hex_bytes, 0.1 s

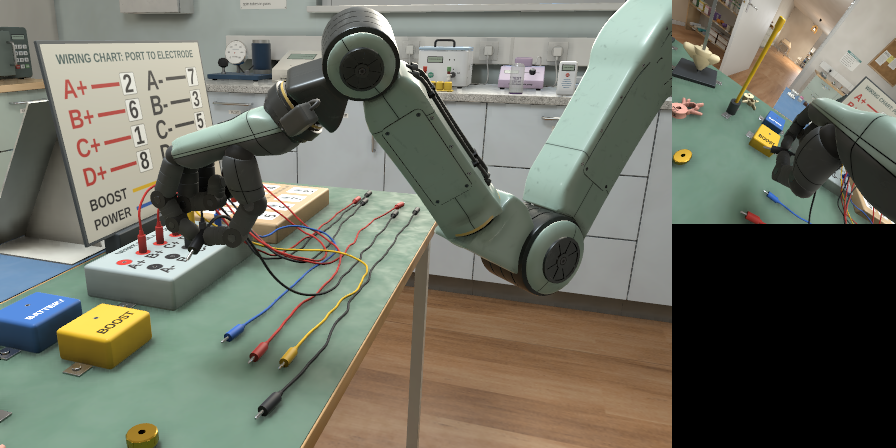R -146 212 598, -21 98 3, -93 -21 31, 0, tips 23 42 128, 25 66 130, 8 54 75, -14 52 67. Base. Camera 1084, 0 30 95, 100 -1 0

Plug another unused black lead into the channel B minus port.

7388A28167AF6F1723FFF7F880F8007FC7F3801800800800800800800800800800
